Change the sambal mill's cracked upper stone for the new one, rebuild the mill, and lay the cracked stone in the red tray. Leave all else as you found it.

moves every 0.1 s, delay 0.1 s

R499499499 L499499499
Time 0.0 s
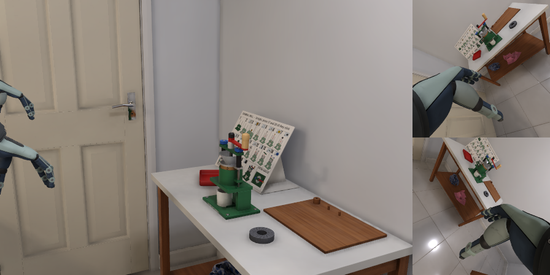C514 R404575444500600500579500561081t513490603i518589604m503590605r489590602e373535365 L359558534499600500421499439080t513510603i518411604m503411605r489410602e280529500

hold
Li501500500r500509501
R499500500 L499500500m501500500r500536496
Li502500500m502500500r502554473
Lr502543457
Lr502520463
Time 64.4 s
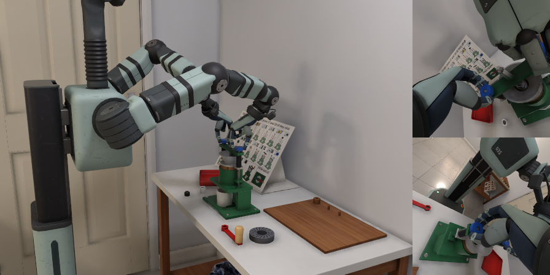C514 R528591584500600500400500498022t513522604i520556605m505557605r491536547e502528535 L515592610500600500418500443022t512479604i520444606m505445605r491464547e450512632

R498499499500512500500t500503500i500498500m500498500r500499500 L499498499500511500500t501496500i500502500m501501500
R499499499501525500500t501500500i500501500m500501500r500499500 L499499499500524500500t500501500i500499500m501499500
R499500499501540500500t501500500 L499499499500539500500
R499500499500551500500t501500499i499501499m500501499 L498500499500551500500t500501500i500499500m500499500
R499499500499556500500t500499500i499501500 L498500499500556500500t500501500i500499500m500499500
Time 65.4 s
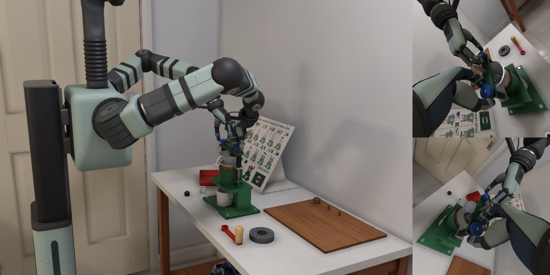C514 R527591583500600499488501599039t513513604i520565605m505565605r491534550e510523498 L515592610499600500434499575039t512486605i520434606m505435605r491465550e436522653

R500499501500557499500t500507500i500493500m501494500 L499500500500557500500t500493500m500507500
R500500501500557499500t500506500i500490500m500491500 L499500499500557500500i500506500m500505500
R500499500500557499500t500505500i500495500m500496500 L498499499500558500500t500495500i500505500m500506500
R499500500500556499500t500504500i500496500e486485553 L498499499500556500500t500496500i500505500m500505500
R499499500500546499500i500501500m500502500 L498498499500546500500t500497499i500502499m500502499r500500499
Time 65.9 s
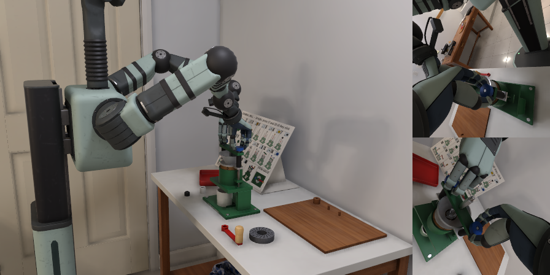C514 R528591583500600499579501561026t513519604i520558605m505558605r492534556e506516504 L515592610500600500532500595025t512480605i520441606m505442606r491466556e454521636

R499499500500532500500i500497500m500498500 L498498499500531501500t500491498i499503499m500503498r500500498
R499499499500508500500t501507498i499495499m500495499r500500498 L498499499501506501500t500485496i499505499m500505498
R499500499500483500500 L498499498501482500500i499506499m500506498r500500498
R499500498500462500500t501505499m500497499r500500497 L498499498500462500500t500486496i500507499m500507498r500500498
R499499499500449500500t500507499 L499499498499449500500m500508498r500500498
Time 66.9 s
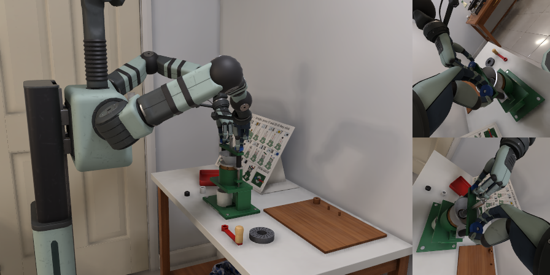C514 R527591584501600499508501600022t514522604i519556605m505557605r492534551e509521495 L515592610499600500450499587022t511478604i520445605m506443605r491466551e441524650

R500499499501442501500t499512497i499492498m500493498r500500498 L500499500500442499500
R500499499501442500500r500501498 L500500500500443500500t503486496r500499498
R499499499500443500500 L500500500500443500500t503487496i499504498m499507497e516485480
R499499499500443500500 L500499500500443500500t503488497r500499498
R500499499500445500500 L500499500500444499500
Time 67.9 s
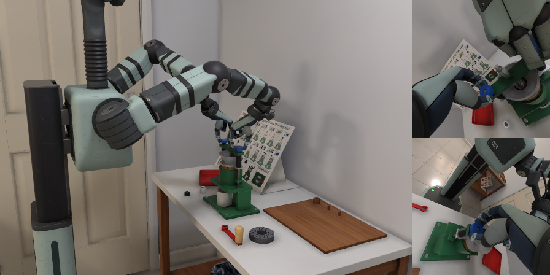C514 R528591583500600500400500510023t512522604i520556605m506558605r492535547e503526533 L515592610500600500412500452023t514479605i520443605m505443605r491464547e449513634

R499499500500551500500i500501500m500501500 L499500500500551500500t499500500i500499500m500499500
R499499500500556499500t501499500i500501500e516498440 L499500500500556500500t499500500i500498500m500499500
R499499499500557499500t501497500i500503500m500503500 L499499499499558500500t499503500i500497500m500496500
R499498498500557500500t501493500i500507500m500506500r500500502 L499499498499558500500t499507500i500493500m500492500r500501503
R499498499500557500500t500493500i500507500m500506500r500499504 L499499498500558500500r500502505
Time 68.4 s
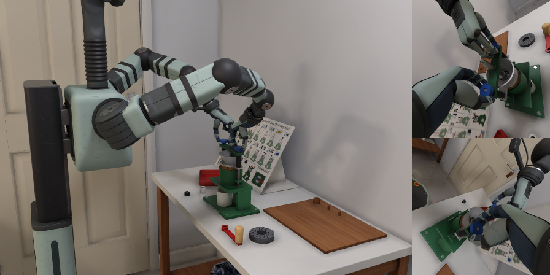C514 R528591583500600499449501586029t513518604i520559605m506561605r492534548e510524507 L515592610499600500409499542029t514481605i521440605m505440605r491464547e436520652

R500498500500557500500t499496500r499499505 L499499499500558500500i499496500m500496500r500502506
R500499500500557499500t499504500i500498500m500498500r499500505 L499499500499558500500t499495500i499503500m500502500r500501506
R500500501500557499500t499507500i500495500m500494500e496491506 L499500500499557500500t500492500i500507500m500507500
R499500501500558499500t500506500m500493500r500500502 L499500499500557500500i500507500m500510500
R499499501500557500500t500505500i500495500 L499499499500557500500t500494499i500505500m500505500
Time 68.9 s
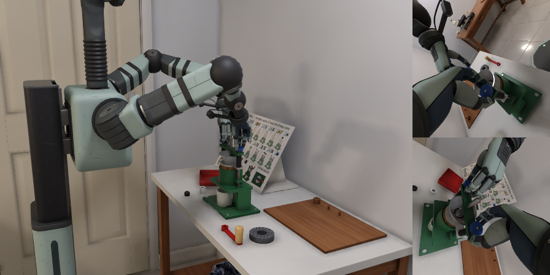C514 R528591583500600499548501588031t512518604i520561605m506561605r491534555e509522495 L515592610500600500491500600029t513481605i520439605m505439605r491466555e445522646

R499499500500555499500t500504500i500496500m500495500 L498498499500555500500t500499499m500502500
R499499500500546499500t500504500i500496500 L497498499500546500500t500494498m500501499r500500499
R499499501500534499500t501504499i499499500m500498499 L498499499500534500500t499488497i499504499m500504498r500500497
R499499500500518500500t502510497i499497499m499496498r500500498e490495524 L498499498500517500500t500484496i499506499m500506498
R499499499500505500500 L498499498501504500500t499490498i500504499m500503499
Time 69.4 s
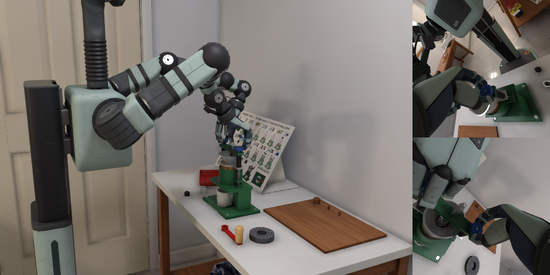C514 R528591584500600500596500527024t512521605i520557605m506558605r492534555e502514517 L515592610500600500565500576023t514478604i520442605m505443605r491466554e462523624

R499498499500498500500t502511497i500496499m499494498r500500497 L498498498501497500500t499489498i500505499m500504499r500500498
R500498499500495500500t501510498 L498498498500495501500t499487497r500500498
R500497499500491500500r500500498 L498497499500491500500t500485496i499505498m500505498r500500498
R499496499500487499500r500500498 L498497499500486500500r500500498
R499496499500478499500t500513497i499496499r500500498 L498497498500477500500i499506498r500499498
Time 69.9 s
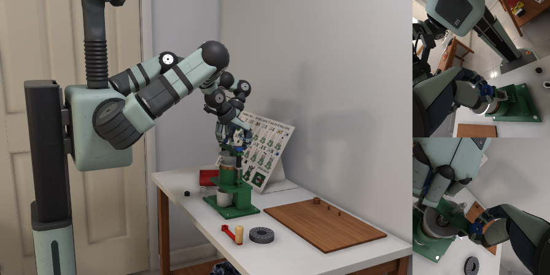C514 R528591584500600500594500535022t513521604i520556605m505556605r492534552e501513517 L515592610500600500559500581022t512478605i520443605m505443605r491466551e461523624

R499497499500467500500t499514496i499495499m500494498r500500498 L498497498500467500500r500499498
R499497498501456501500t499515496r500501498 L498497498500456500500r500499498
R499497498501448500500r500501498 L498497498500448499500e466504548
R499497499501444500500m501493498 L499497498500444499500
R500497499501442500500t498514496r500501499 L499497499499444499500
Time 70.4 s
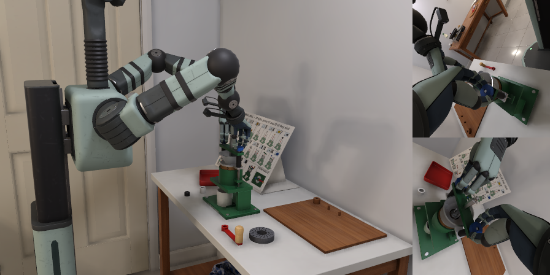C514 R527591584500600499548501588022t514522604i520556605m505557605r492534548e506517499 L515591610500600501489499599022t512478604i520443605m505443605r491464548e449521641

R500497499501442500500r500501499 L499497499499443499500
R500497499501442500500 L499497499500443500500
R500497499501442501500 L500497499500443500500
R499498499501442501500 L500498499500443499500e502490493
R499498499501442500500 L500498499500442499500t503485496m500506498r500499499
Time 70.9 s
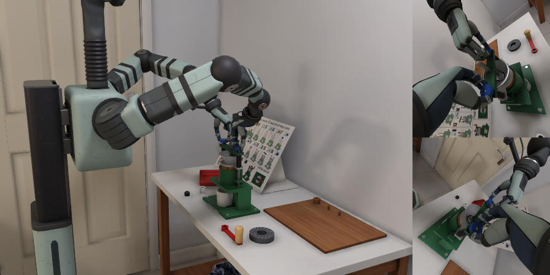C514 R528591583500600499448500586022t514523604i520556605m506557605r492536547e509522502 L515591610499600500409499541022t512478604i520443605m505442605r491464548e435522654

R499498499501442500500 L500498500500442499500
R499498499500443500500 L500497500500443499500
R499498499499446500500 L500497499500447499500
R499498499499465500500 L500497500500465499500
hold
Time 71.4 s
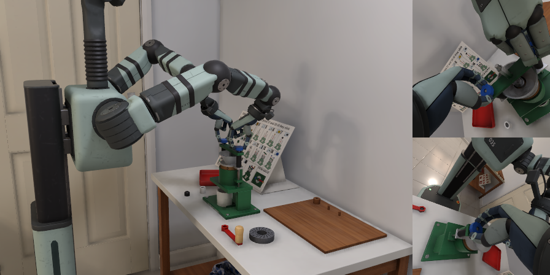C514 R528590584500600500400500503022t513523604i520556605m506557606r492536547e503526531 L515591610500600500415500448022t512478604i520443605m505443605r491463547e447512635

R498498499t498513496r500501499
hold
R498498499500502500500t499510498i499496499m500493498 L499498500500501500500t502488497i499504499m500504499
R498499499500511500500t500503499i500499499m500498499r500499501 L499499500500511500500t501496499i500501500m500501500
R498501499500524499500t501500500i500501500m500501500r500499501 L500501500500524500500t500501500i500499500m500499500
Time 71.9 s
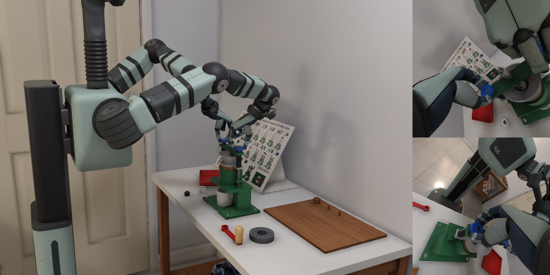C514 R528590583500600500400500501022t512522604i520556605m506558606r492536546e503527534 L515591610500600500417500445022t513478605i520443605m505443605r491463547e450512632

R498501500500539499500t501500500 L499501500500539500500
R498501500500551500500t501500500i500501500m500501500 L499501500500551501500t499500500i500499500m500499500
R499500500500556500500t501500500i500501500m500501500e515497442 L499501499500556501500t499501500i500499500m500499500
R499499499500556500500t501498500i500503500m500503500 L499500499500557500500t499503500i500497500m500497500
R499498498500556500500t501494500i500507501m500506500r500499502 L499499499499557500500t499508499i500493500m500493500r500501502
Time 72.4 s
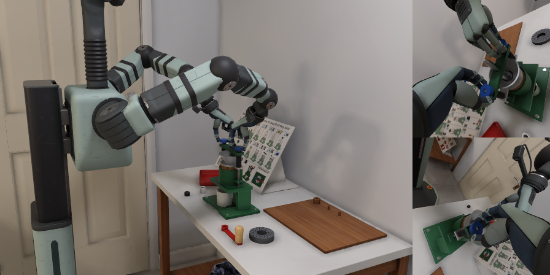C514 R528591584500600499433501574027t512519605i520558605m506560606r492535547e508522513 L515592610499600501402499522027t513481605i520441605m505441605r491463547e438518650

R499498499500557499500t501492499i500507500r500499504 L499500500499558500500r500502505
R499499500500557499500t500495500r500498505 L499500500500558500500t500504500i500497500r500502505
R499499501500557500500t500504500i500496500m499496500r500499506e497495490 L499500500500557500500t501496500i500502500m500502500r500502507
R500499501500557500500m499494499 L499499499500557500500t501494500i500506500m500507500
R500500500500557499500t500506500i500495500m500494499 L499500499500557500500t500494500i500509500m500510500
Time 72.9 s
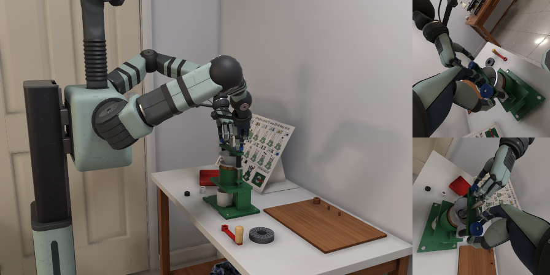C514 R527591583499600499529501596035t513516605i520563606m505563606r492533554e509521495 L515592610500600500470500595036t512485604i520436605m505436605r491466554e441522649

R500499500500557499500t500505500i500494500m500494500 L498499499500557500500t500496500i500504500m500505500
R499499500500555499500t500504500e486486553 L498499499500555501500t500496500i500504500m500504500
R499499501500545499500t500502500i500498500m500499500 L498498499500546501500i500499500m501500500
R499499501500534499500t501505499i499498499m500498499 L498499499500533501500t500496500
R499499500500518500500t501511497i499496498m500495497r500500498 L497499500501517500500t500496499i499503499m500502499r500499499
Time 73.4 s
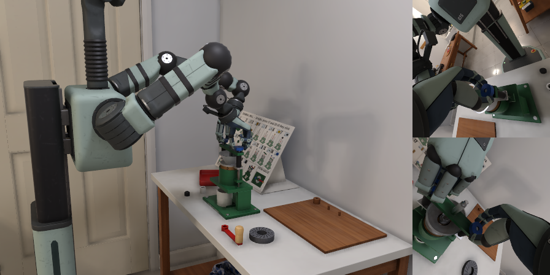C514 R528591584500600500594500535025t512520605i521557606m505558606r492534555e503514514 L515592610500600500559500581025t513480604i520441605m505443605r491467556e460523626

R499499500500505500500t502515496i499494498m500493497 L497499500501504500500t501491498i499507499m499506498r501500498
R499498499500498500500r500500497 L497498499500497500500t501487496i499509498m499508497r501500497
R499497499500495500500t502515496i499493499m500492498 L498498500500494500500i499507498
R499497499500491500500r500500498 L498497500500491500500t502485496i499507498m500507498r500500498
R499496500500486499500r500500498 L498496500500486500500r500500498
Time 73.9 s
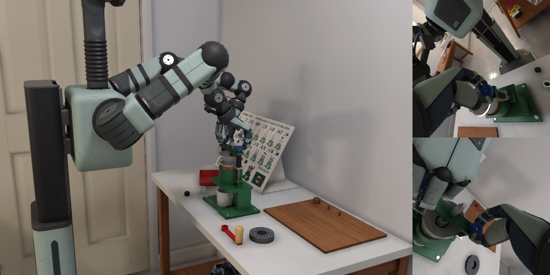C514 R528591584500600500595500530022t513521604i520556605m506557605r492534552e501513518 L515592610500600500562500578022t512478604i520443605m504444605r492466553e462523623

R499496500500477499500r500500498 L498496500500477500500r500500498
R498497500500468500500 L498497499500467499500r500500498
R498497499501457501500m499494497r500501498e516516455 L498497499500456499500
R498497499501448501500 L498497500500448500500r500500498e467504547
R498497499501443500500 L498497500499444500500
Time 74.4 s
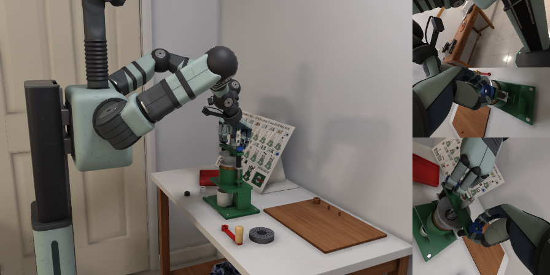C514 R528591584499600499564501577022t514522604i520556606m505556605r492534549e506516503 L515591610500600500510500600021t511478604i520443605m505444605r492466550e453521636

R499496499501442499500t499514496r500501498 L497497500500443499500
R499498499501442500500 L498497500500443499500r500499499
R499500499500443501500 L498497499499443500500
R499501499500443501500 L498497499499442500500
R498500499500442500500 L499498499500442499500t504487497m500508497r499499499e502490493
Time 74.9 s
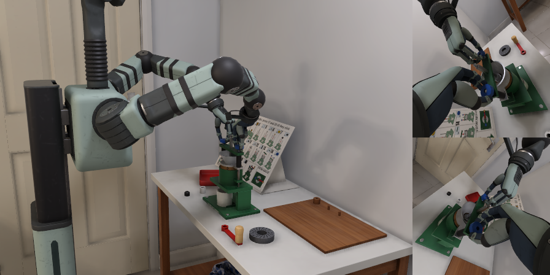C514 R528590584500600500467500594022t513522604i520556606m505557605r492535547e509522498 L515591610499600500419499559021t511478604i520443605m505444605r492466548e436523654

R498500499500443500500 L499498499500443499500
R499500499500443501500 L499499498500443500500
R499500499500443501500 L499499498500444500500
R499499498500447500500 L499499498501447500500
R498499498500466499500 L499499498501465499500
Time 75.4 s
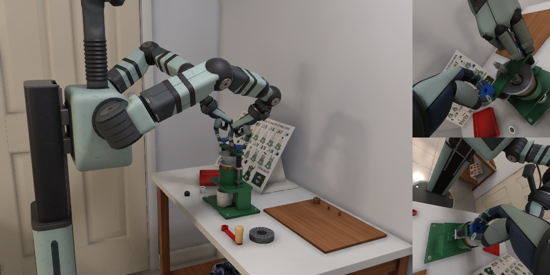C514 R528590584500600500402500519022t513522604i520556606m505557605r492535547e505524526 L515591610500600499408499462021t514478604i520443605m505445605r491465547e443514642

R498499498499487499500
R498500499499498500500
hold
Lt500490497i499505499m500504498r500499499
hold
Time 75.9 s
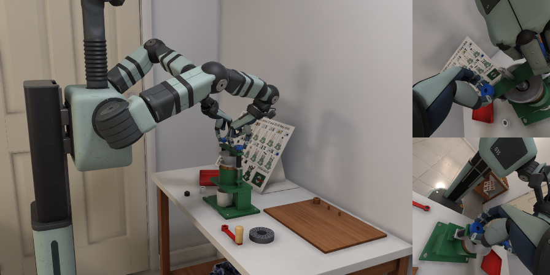C514 R528590584500600500400500498022t513522604i520556606m505557605r492535547e502527535 L515591610501600500418500443021t513478604i520443605m505445605r491465547e449512632

L499499499
R499499498
L499500499
hold
hold
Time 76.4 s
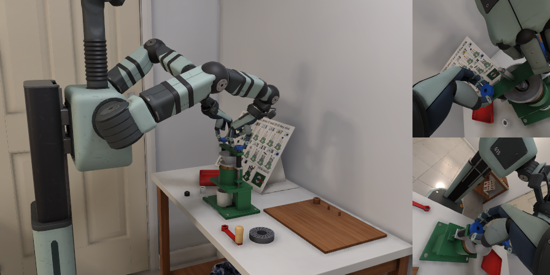C514 R528590583500600500400500499022t512522604i520556606m505557605r492535547e502527535 L515591610500600500418500443022t512478604i520443605m504445605r491464546e449512632

hold
R499488498 L499488499
R500478497500502500500 L497477501e489485495
R507474488500509500500 L489473511500503500500e476480505
R515479478500518500500 L479477522500508501500
R524490469500527500500 L471487534500512501500
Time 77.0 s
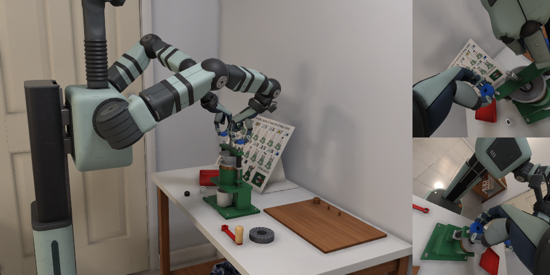C514 R529583582500600499400500504022t512522604i520556606m505557605r492535547e502524532 L513584612500600500417500444022t512478604i520443605m504445605r491464546e444506632

R530504465500534500500 L466498542500514500500
R529517466500538500500 L464505544500515500500
R522526472500539499500 L463508541500516500500i500506499
R513536481500539499500 L463516536500518500500t501488497i500507498m501506498
R506545490500539500500e513524457 L464526531500519500500t501487497i499508498
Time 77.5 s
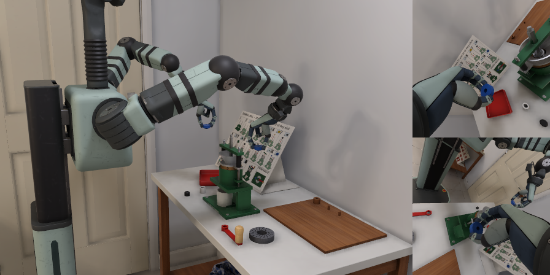C514 R543587566500600500420500561022t512522604i520556606m505557605r492535547e509522509 L497583633500600500406500467022t512478604i520443605m504445605r491464546e417512655

R502551496500538500500e513533461 L468538522500519500500t501486496m500507498
R501554498500538499500t500513497i499493498r500501500 L473547512500519501500
R500554499500537499500 L479552502501517501500e480542514
R500554499500537499500 L483552496501516500500t501491498i499505499m500504498
R500553500501537499500 L484553494500515500500
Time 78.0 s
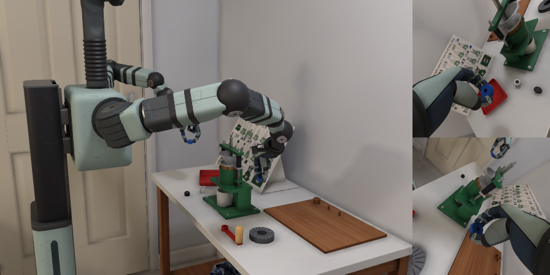C514 R545614563500600499478501598022t512522604i520556605m505557605r492536547e514537489 L481603642500600500400500500021t512478604i520443605m505445605r491464546e396535669

R499551500501535499500 L484553493500515500500t501490498m500505498
R499545500501528500500 L484553493500515500500t501488497i499507498m500506498
R499538500500519500500 L486551494500515499500t502487496
R499531500500510499500 L488546495500512499500t502486496m500507498
R499524500 L492539496500508500500
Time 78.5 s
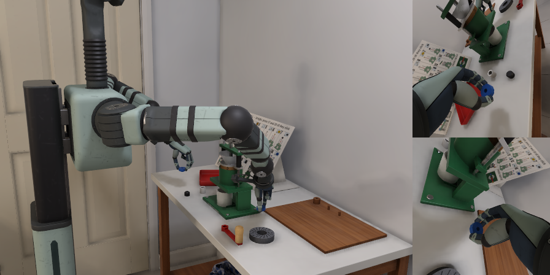C514 R545640563499600500532501595022t512522604i520555605m505557605r492536547e515552486 L473632639499600500404500527021t512478604i520443605m505445605r491464546e394548671

R499513499 L495531497500504500500
R500504499 L498523498
L499512499t501489497m500505498
Lt501491498i499505499
hold
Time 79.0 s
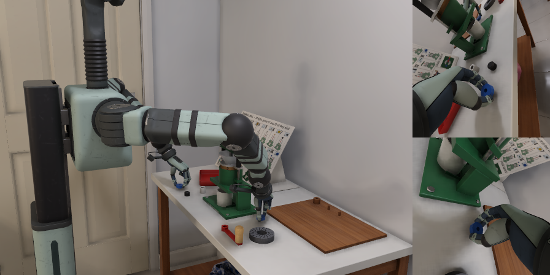C514 R545647563500600500535500594022t512522604i520555605m505557605r492536547e516556487 L471647638499600500406500534021t512478604i520443605m505445605r491464546e401552672

L499499499
Lm500504499
L499499499501501500500
hold
Rt502514496
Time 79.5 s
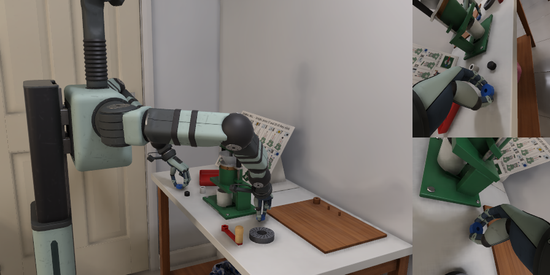C514 R545646563500600500535500594022t512522604i520555605m505557605r492536547e516556487 L471647638500600500406500535022t513479604i520443605m505445605r491464546e401552672

hold
hold
hold
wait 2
R500499500
hold
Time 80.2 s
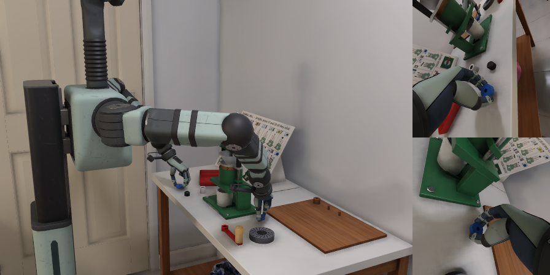C514 R545646563500600500535500594022t512522604i520556605m505557605r492536547e516556487 L471647638500600500406499535022t513479604i520443605m505445605r491464546e401552672

hold
hold
R499501499501500501500t501516495i498492497m500491497 L499501500498500498500t501488498i500506499m500506498
R499504499502500502500t501517494 L499503500497500497500t501488497
R500505498502500502500 L498504501497500496500i499507499
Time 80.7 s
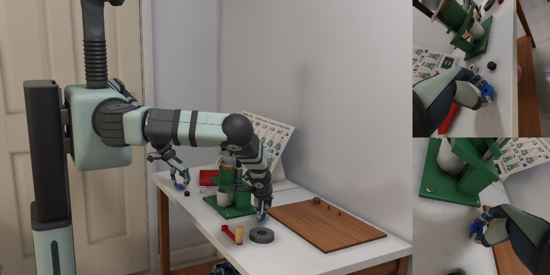C514 R546647563499600501535500594022t512522604i520556605m505557605r492536547e516556488 L471648638501600499406502535022t513478604i520443605m505445605r491464546e400552672

R500504498502500502500t501513496i499494498m500494498e500510499 L498503500498500496500t501491498i499505499m500505498
R499502499501501501500t500504500i500498500m500498500 L499502500t500497499i500502499m500502499
R499500499t500499500i501500500m500501500 Lt500501500i500499500m500499500
Ri500501500
R500500499500499500500t500499500 L499500499t500501500i500499500m500499500
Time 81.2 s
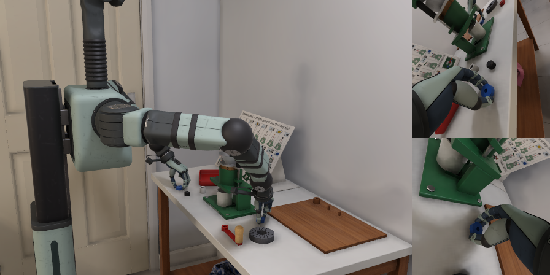C514 R545649563497600503536499593024t512520604i520557605m505558605r492536547e515559487 L471649638505600496407506535024t512480604i521442605m505444605r491464546e398554672

Ri499501500m500501500 Li500499500m500499500
Rt500498500i500503500m500503500 Lt500503500i500497500m500497500
Rt500494500i500507500m500507500r500499502 Lt500506500i500494500m500492500r500501502
Rt500493500i500507500m500507500r500499504 Lt500507500i499493500m500491500r500502505
Ri500505500r500499504 Lt500505500r501502506
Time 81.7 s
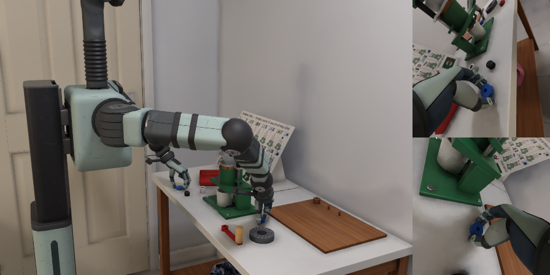C514 R546649563497600502535499594034t512516604i520562605m505563605r492536548e515559487 L471649638505600496407506535033t512484604i521437606m505438605r491464548e398554672

Ri500503500r500499505 Lr501502505
R499497499t501499500r500499504 Lr500500504
R499488499r500499504 Lr500500503
R499477499
R500464500
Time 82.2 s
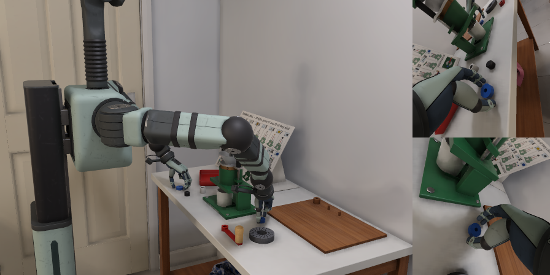C514 R546646563497600502535499594041t513512604i520566605m505566605r492534555e515558486 L471649638505600496407506535041t512488604i520434606m505433605r492466555e398554672

R500455500500501500500t500502500i500499500m501499500
R500449499500504500500t500505500i500498500m500498500
R499448499500508500500t500501500i500499500m500499500e495475491
R499447499499511500500
R499448499499512500500
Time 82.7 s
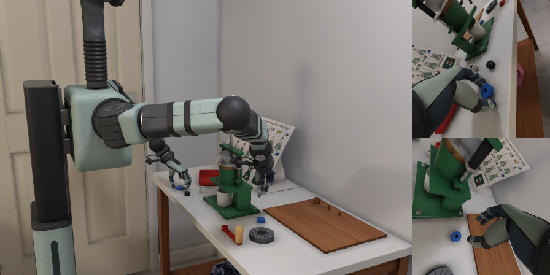C514 R546621563497600503543498590037t513515604i520565605m505565605r492534555e513544481 L471649638505600496407506535041t512488604i520434606m505433605r492466555e398554672

R500448499499512500500
R499448500499512500500
R497448502499513500500
R495449505499513499500e492473508
R490453512499514500500e493474518
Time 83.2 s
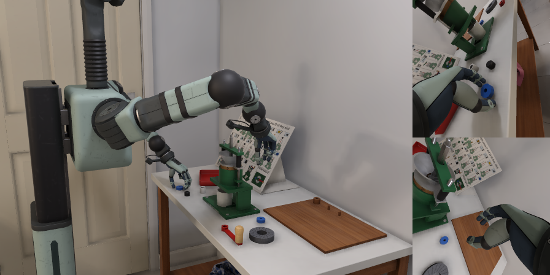C514 R545594563498600502562499578039t513514604i520565605m505565605r492534555e509529480 L471649638505600496407506535041t512488604i520434606m505433605r492466555e399554672

R485457520499516500500e493472528
R479467529499516500500
R474477536499515499500
R471486540499514500500
R470492540499513500500
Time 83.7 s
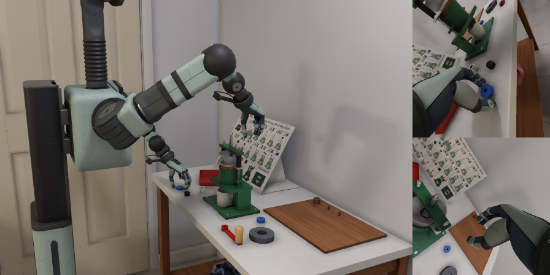C514 R535576577500600501581500558039t513514604i520565605m505565605r492534555e505515495 L471649638505600496407506535041t512488604i520434606m505433605r492466555e399554672

R470495539500512500500
R472498536500511499500
R479503526500508500500e483494539
R488508514500504500500e489498525
R496507505500502500500
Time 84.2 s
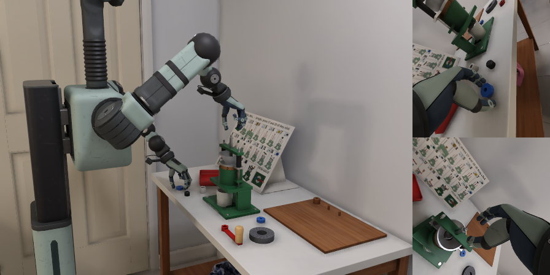C514 R522576596500600500591500542039t513514604i520565605m505565605r492534555e496508521 L471649639505600496407506535041t512488604i520434606m505433605r492466555e399554672

hold
hold
R499499498
hold
hold
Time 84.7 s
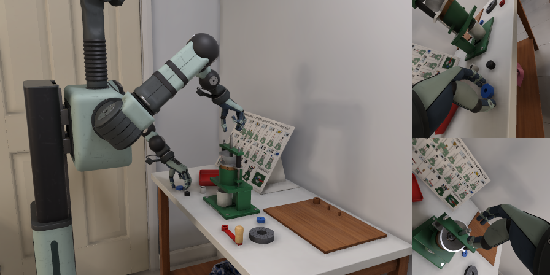C514 R522577597500600500591500541039t513514604i520565605m505565605r492534555e495508524 L471649638505600496407506535041t512488604i520434606m505433605r492466555e399554672

hold
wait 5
R499509498
R499520499
R499531499
R499535499t500501500i500499500m500498500
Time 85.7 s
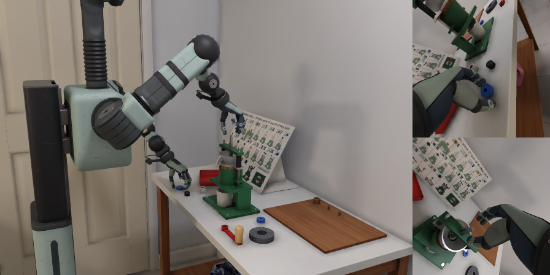C514 R522581597500600500591500541039t513514604i520565605m505565605r492534555e496510525 L471649638505600496407506535041t512488604i520434606m505433605r492466555e399554672

R499530499t500505500i500496500m500495500
R499522499
R499512498t500504500i500496500m500495500
R499504498500501500500t500504500i500496500m500495500
Rt500504500i500496500m500495500
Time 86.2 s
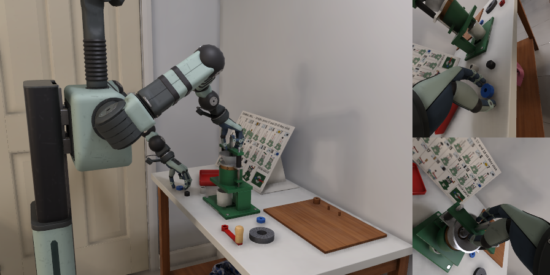C514 R522595597500600500591500542030t513518604i520561605m505560605r492534555e499516528 L471649638505600496407506535041t512488604i520434606m505433605r492466555e399554672

R499499499501499500500t500504500i500496500m500495500
Rt500502500i500496500m501500500
Rt500499500i500498500
Rt500507498m500496498r500500499
Rt501514496i499495498m499492497r500500497
